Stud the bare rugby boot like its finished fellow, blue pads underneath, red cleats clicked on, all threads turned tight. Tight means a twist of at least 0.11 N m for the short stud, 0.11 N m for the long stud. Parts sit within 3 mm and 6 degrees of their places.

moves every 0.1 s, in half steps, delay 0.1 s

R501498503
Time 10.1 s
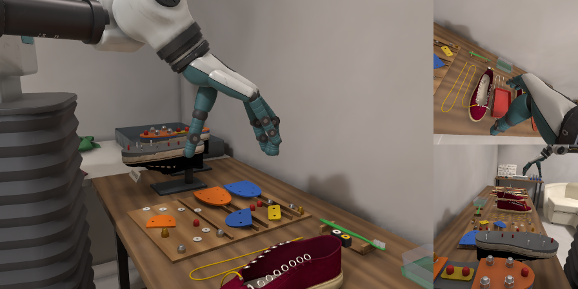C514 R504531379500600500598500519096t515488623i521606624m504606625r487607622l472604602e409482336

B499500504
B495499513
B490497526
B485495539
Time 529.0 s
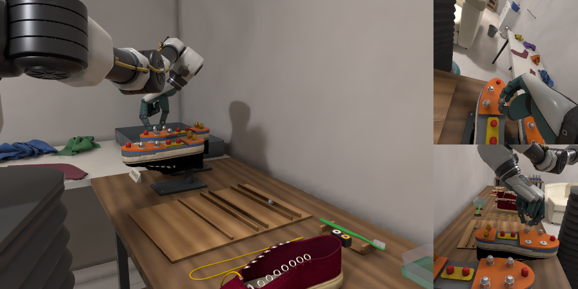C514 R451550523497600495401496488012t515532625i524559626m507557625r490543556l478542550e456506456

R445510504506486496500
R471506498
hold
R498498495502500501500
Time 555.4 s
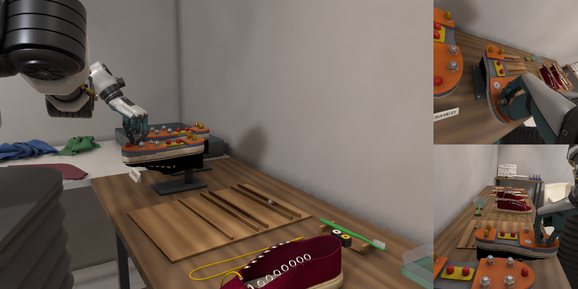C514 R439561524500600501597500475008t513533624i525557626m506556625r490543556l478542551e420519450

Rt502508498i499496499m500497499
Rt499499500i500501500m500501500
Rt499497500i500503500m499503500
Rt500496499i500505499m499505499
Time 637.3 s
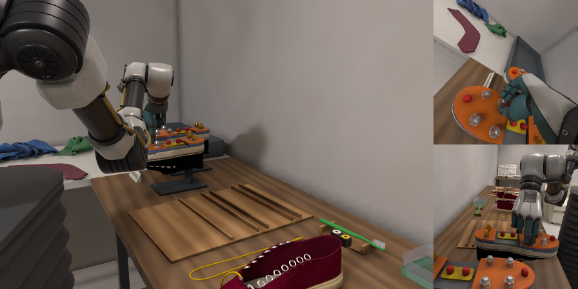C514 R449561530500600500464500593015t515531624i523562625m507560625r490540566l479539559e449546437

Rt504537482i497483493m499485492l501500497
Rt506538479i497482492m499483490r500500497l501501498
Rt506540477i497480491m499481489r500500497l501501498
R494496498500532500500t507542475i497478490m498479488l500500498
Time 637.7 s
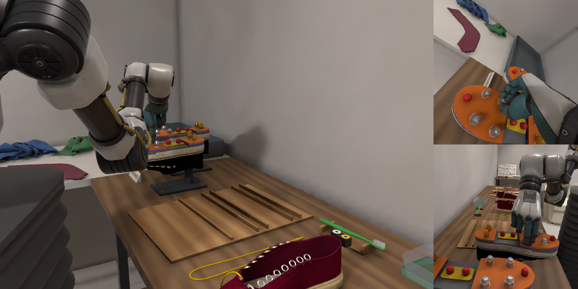C514 R449561529500600500464500593009t515535624i523559624m506558624r490540562l479540556e449546437

R494496500499578502500t507540477i495480491m499481489r500500497l500500498
R493494502500610500500t507534482i495481492m501500501l500500498
R493496502500618500500t507530485i498482493m500505504r500501497l500501498
R490496503500618500500t507525489i494487495m500507505l500501498
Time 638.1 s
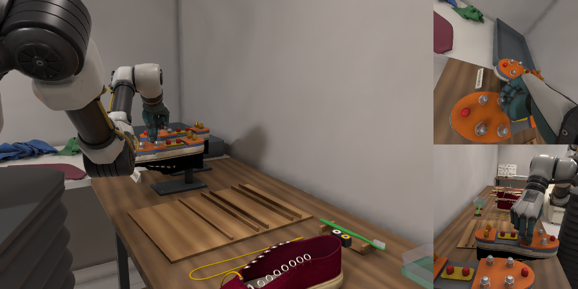C514 R450561529500600500518500598000t512538622i528558625m506547619r490540559l479540553e436548435

R492498504500620500500t510516494i494489496m500507505l500501498
R492502504500618500500t507508498i497492497m500502501r500501499
R492502504500614500500t507503500i498496499m500500499l500501499
R493502502500600500500t508500501i499498499m500500499r499501499
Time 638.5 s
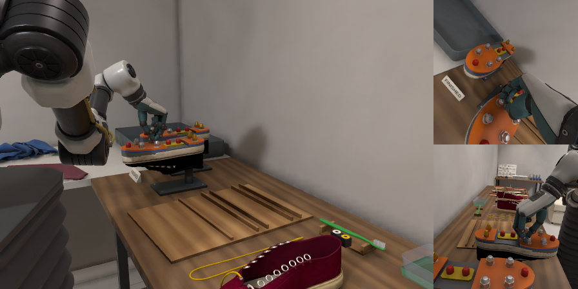C514 R450560529500600500584500555000t507544620i523557624m506554623r490541557l478541551e427538442

R493502502501578498500t510502501i500496499m500498500r499501499
R491502501500564500500t510505500i499494499m500495499r499502499
R490502503502556501500t510501501i500496499m500496499r500501500l500500501
R490502503502550501500t510496503i500499500m500497499r500500502l501499502
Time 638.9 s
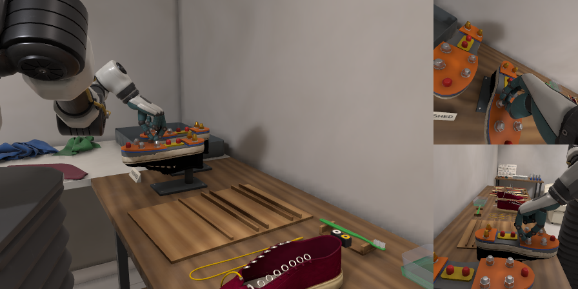C514 R450560529500600500600500504000t505547619i523556624m506557625r490543556l478542551e426523450

R490502503500530500500t510497503i500498500m500496499r500499503
Rt510498503i499498500r500499501
Rt510496503r500500499
Rt510494503
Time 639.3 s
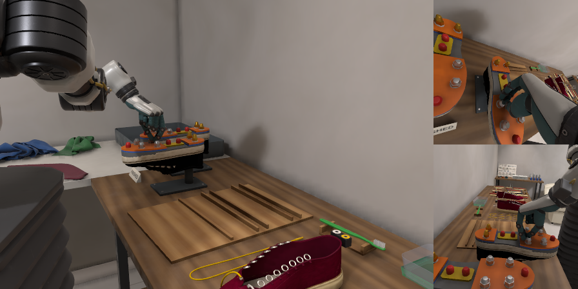C514 R450560529501600499599499486000t505548619i524555625m506558626r490542558l479541553e426515453

Ri500499500r500501500
Rt510492504i501500500m500497499r500500501l500500501
R490502503t509487504i501505500m500502499r500500502
Rt509482505i500508500m500506500r500498506l501498506
Rt509481505i500508500m500506500r500499504l500499504
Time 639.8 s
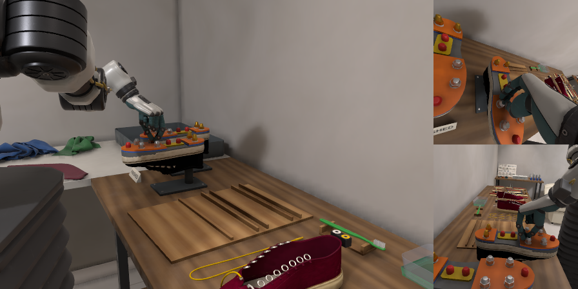C514 R450560529501600499599499486000t506547619i524559625m506560625r490542560l478541554e426516453

Rt511478506
Rt513475507m500502500r500500502l500500502
Rt516473507l501499502
R493502502502500501500t517480504r500500502
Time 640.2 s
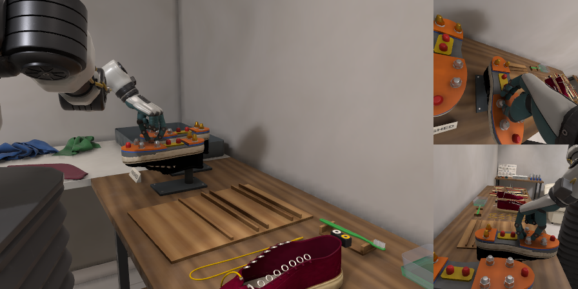C514 R449560529500600500599500486021t512529624i524564625m506564625r490541564l478540558e426515453

Rt502499500r500500502
R502490494t496507499
R500484494t494510499
R498478495t496507499
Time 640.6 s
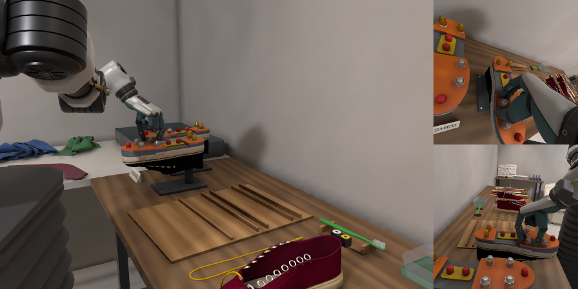C514 R449560530500600500599500486024t517525625i524564625m506565625r490541566l479539559e426517452

R497476497
R496474499
R496474499497494501500
R496476501494486500500
